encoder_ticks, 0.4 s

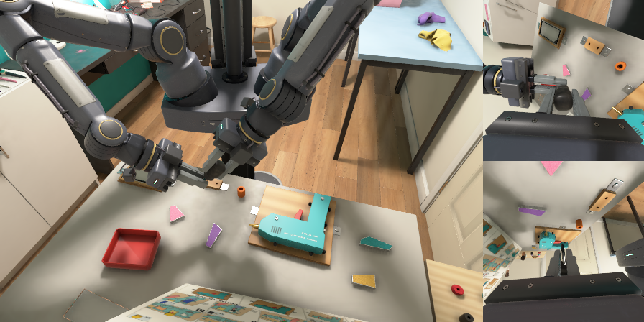R joints 45 50 40 113 1 33 -105, 412 -96 133, 1 78 -62, -100 1 0, 10. L joints -5 44 18 112 19 18 -1, 410 -64 164, 3 -64 -77, 0 77 -64, 31. Torso joints 557. Base. Camera 850 -16 616, -72 2 -70, 6 100 -2
2558,2616,2508,3334,2062,2420,854,10,1995,2552,2253,3326,2269,2256,2037,31,557,0,0,2048

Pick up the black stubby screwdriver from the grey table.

2561,2613,2509,3335,2063,2422,853,30,1999,2550,2256,3327,2270,2257,2035,0,557,0,0,2048
